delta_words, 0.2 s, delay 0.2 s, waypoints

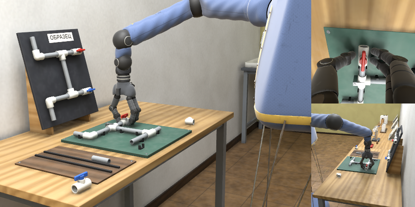R -145 484 1839, 0 100 -1, 87 -1 -50, 40, tips 0 -32 176, 15 31 178, -15 31 178. Base. Camera 514, 0 22 98, 100 1 0

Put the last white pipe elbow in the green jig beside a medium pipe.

R right 4 up 31 away 1 tipaway 0 open 1t500500500i500500500m500500500 B500500500
